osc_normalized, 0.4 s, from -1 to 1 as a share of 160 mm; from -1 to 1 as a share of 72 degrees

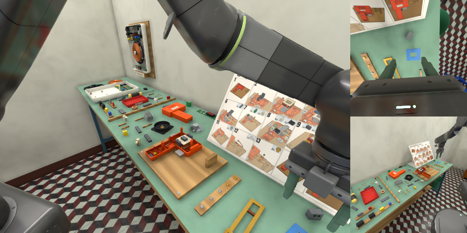R 315 -623 83, 0 1 -100, -63 -77 -1, 66. Base. Camera 49 -453 402, 83 31 -47, 33 -94 -5

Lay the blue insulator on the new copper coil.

[-0.035, -0.063, -0.101, 0.000, -0.003, -0.006, -0.20, 0.000, 0.000, 0.000]
